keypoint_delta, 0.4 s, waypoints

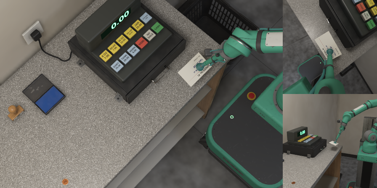R 180 1718 688, -38 92 8, -38 -24 89, 0. Camera 2739, -2 95 32, 100 3 0

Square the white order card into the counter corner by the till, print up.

R537525547521506510520506510
